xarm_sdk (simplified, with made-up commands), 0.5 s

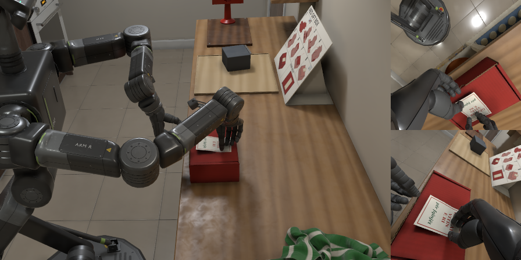R 578 -59 953, -11 -10 -99, 33 93 -14, 15, tips 15 32 125, 21 63 125, 4 62 124, -12 63 122, -28 65 109. L 464 -15 978, 87 -14 -47, 46 -7 88, 16, tips 15 -32 124, 21 -62 126, 4 -64 125, -12 -63 122, -27 -65 109. Base. Camera 408 -1069 1746, 7 81 -58, 99 -12 -5
right.set_servo_cartesian([578.4, -59.1, 953.1, -172.1, -4.1, 159.8])
right.set_gripper_position(137)
right.move_thumb(15.3, 31.7, 124.6)
right.move_index(21.0, 62.6, 125.2)
right.move_middle(4.1, 61.7, 124.4)
right.move_ring(-12.4, 63.0, 121.9)
right.move_little(-27.6, 64.7, 109.4)
left.set_servo_cartesian([463.5, -15.3, 977.7, 117.8, 0.3, 81.2])
left.set_gripper_position(144)
left.move_thumb(15.1, -31.5, 124.1)
left.move_index(21.4, -62.1, 125.6)
left.move_middle(4.3, -63.5, 125.1)
left.move_ring(-12.2, -62.7, 121.7)
left.move_little(-27.2, -64.8, 109.2)
base.move(0.0, 0.0, 0.0)

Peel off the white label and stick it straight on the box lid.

right.set_servo_cartesian([576.4, -60.1, 938.9, -170.9, -4.9, 159.7])
right.set_gripper_position(258)
right.move_thumb(15.4, 31.8, 124.6)
right.move_index(22.0, 72.5, 128.1)
right.move_middle(3.3, 79.2, 131.0)
right.move_ring(-12.4, 63.1, 121.9)
right.move_little(-27.6, 64.6, 109.4)
left.set_servo_cartesian([464.9, 91.5, 1001.7, 118.0, 0.3, 81.2])
left.set_gripper_position(138)
left.move_thumb(15.2, -31.6, 124.1)
left.move_index(21.4, -61.9, 125.7)
left.move_middle(4.3, -62.6, 125.2)
left.move_ring(-12.2, -62.2, 121.7)
left.move_little(-28.1, -64.9, 109.3)
base.move(0.1, -0.2, 0.0)
